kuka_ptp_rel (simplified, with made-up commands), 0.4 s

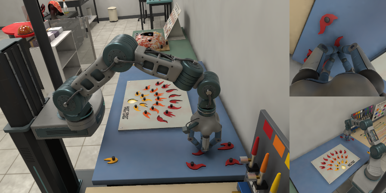R joints 60 -50 44 75 0 61 -93, 612 -225 24, 0 0 -100, 12 99 0, 6, tips 0 -11 157, 13 0 157, 0 14 157, -12 0 157. Torso joints 582. Base. Camera 459 -831 642, -7 84 -53, 100 2 -9

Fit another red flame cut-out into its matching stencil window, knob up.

PTP_REL {A1 -0.44, A2 0.28, A3 -1.86, A4 -0.06, A5 0.02, A6 1.94, A7 1.13}
GRIP(0.0)
